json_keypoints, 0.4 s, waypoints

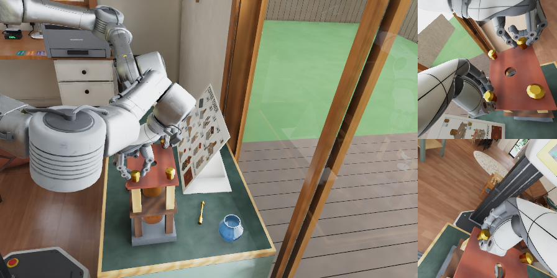R 510 -177 288, 0 0 -100, -100 8 0, 21, tips 15 31 134, 25 68 135, 7 67 135, -11 43 70. L 606 -37 287, 0 0 -100, -43 90 0, 22, tips 15 -28 134, 26 -66 136, 6 -68 135, -11 -43 71. Base. Camera 518 -844 866, 23 79 -57, 97 -21 9
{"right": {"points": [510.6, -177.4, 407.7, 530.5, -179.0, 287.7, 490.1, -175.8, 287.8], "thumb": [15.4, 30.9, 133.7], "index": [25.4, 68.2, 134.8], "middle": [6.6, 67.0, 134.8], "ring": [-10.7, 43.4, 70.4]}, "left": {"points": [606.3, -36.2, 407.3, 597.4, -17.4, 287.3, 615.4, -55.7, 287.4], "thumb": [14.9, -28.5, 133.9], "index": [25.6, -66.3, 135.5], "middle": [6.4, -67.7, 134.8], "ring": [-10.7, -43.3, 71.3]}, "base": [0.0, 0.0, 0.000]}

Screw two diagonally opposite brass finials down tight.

{"right": {"points": [510.0, -177.7, 405.4, 518.9, -186.0, 285.4, 501.1, -170.5, 285.4], "thumb": [17.4, 55.9, 125.7], "index": [23.6, 56.3, 131.8], "middle": [6.4, 55.9, 130.5], "ring": [-10.6, 43.4, 65.7]}, "left": {"points": [607.3, -36.5, 405.2, 610.2, -24.3, 285.3, 605.7, -47.4, 285.1], "thumb": [17.3, -54.4, 125.8], "index": [23.6, -54.6, 131.3], "middle": [6.4, -54.0, 129.9], "ring": [-10.7, -43.4, 66.0]}}
